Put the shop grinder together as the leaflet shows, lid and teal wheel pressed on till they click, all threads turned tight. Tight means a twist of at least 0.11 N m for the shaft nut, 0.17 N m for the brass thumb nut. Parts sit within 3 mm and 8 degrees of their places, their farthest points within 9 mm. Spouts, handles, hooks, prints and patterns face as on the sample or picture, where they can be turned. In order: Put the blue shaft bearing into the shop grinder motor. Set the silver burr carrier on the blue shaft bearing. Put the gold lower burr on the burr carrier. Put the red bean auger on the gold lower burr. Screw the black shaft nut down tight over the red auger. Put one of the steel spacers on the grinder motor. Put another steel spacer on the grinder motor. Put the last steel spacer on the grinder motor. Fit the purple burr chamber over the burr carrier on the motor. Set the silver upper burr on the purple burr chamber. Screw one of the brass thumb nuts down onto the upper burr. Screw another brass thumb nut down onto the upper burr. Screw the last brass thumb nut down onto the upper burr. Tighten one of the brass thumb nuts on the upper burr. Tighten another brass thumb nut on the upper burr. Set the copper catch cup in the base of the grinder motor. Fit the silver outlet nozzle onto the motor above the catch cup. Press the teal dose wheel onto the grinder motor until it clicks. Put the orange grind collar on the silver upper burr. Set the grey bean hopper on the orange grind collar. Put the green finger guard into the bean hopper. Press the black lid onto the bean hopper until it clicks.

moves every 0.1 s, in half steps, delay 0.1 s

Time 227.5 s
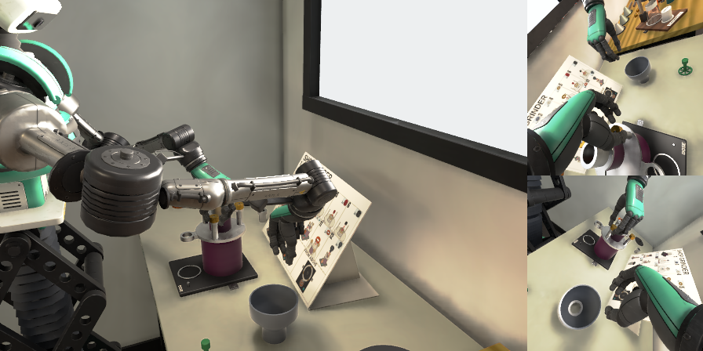C520 R508615439499600499463501593030t514524624i524569625m506569626r490540566l478539559e454549373 L468614485499600500409499542026t519478625i524433625m506441622r490460566l479461560e383588546

L493500539t493493499m500494502
L468500531t494490498
L461502506t498495499
L470500480t501500500
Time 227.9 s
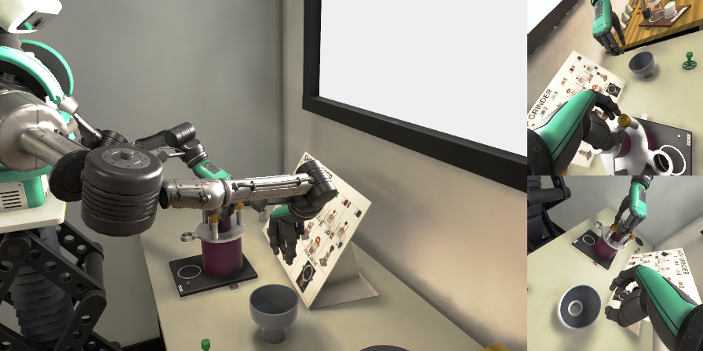C520 R508615439499600499463501593030t514524624i524569625m506569626r490540566l478539559e454549373 L467614492500600500409500542027t514474624i524432625m506432625r490460566l479461560e379587551

L475500465
L483500462i500509499
L508502462i499508499m501505499
L533500471i500503499m501508498
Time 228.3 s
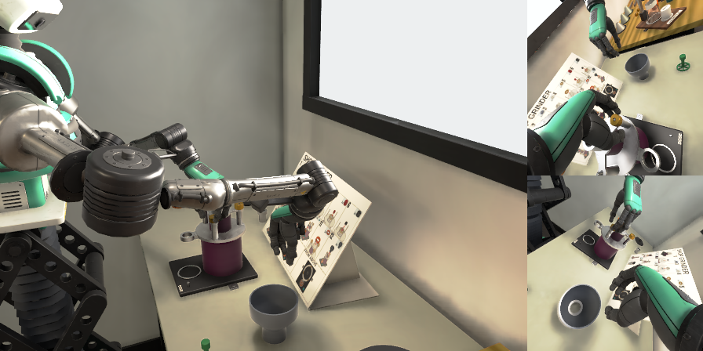C520 R508615439499600499463500593030t514524624i524569625m506569626r490540566l478539559e454549373 L463614487500600500409500541030t515474624i524431625m505426627r490460566l479461560e378589549

L538498496i500499500
L526500519m500501500
L518500534m500499501
L516500537t495496499
